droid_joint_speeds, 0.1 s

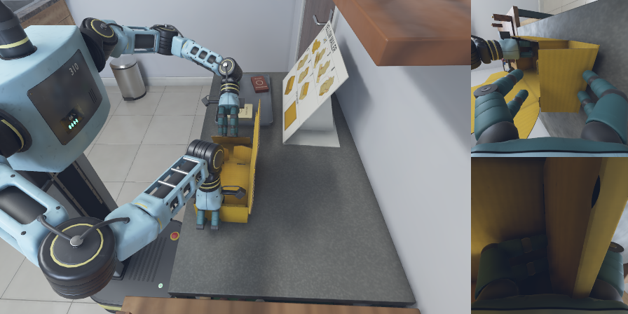R joints 73 30 -93 99 -110 91 -20, 438 -118 852, 1 -20 -98, 0 -98 20, 3, tips 19 -8 105, 19 12 107, -19 12 107, -19 -7 104. L joints 45 63 -59 103 -58 56 108, 454 142 941, 4 -83 -56, -2 56 -83, 87, tips 18 57 129, 19 -47 131, -19 -44 131, -19 55 128. Torso joints 707. Base. Camera 563 -477 1494, -10 69 -72, 99 11 -4

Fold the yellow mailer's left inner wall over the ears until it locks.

[0.04, 0.05, 0.04, 0.08, 0.03, 0.04, 0.04, 1.00, 0.000, 0.000, 0.000, 0.000, 0.000, 0.000, 0.000, 0.000, 0.000, 0.000, 0.000, 0.000, -0.36, 0.41, 0.33, -0.29, 0.74, 0.33, -0.86, 0.46, 0.000, -0.040, 0.001, 0.000, 0.061, -0.004, 0.000, 0.055, 0.000, 0.000, -0.051, -0.001, -0.001, 0.000, 0.000, 0.00]
